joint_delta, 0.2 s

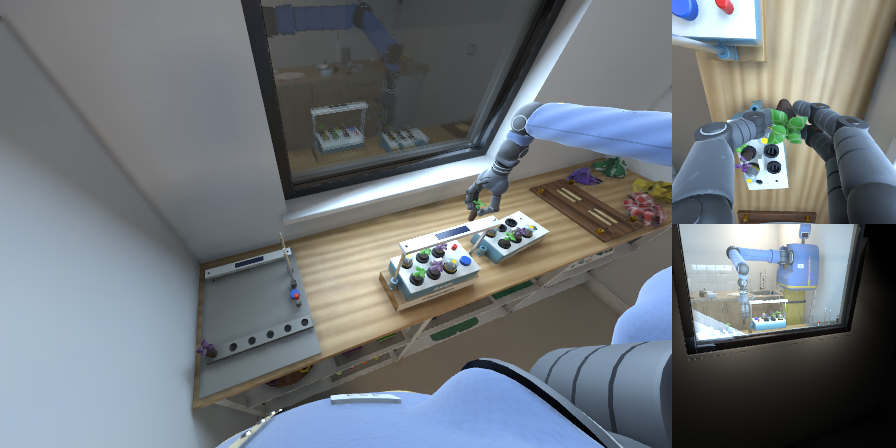R joints 101 72 -116 85 -75 5 98, 686 -726 228, -1 1 -100, 100 9 -1, 21, tips 0 -23 176, 15 20 179, -15 20 178. Torso joints 931. Base. Camera 134 -28 886, 66 -14 -74, -21 -98 -1

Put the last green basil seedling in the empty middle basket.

R497506492434508511525485t500505498i500495499m500497500 T499
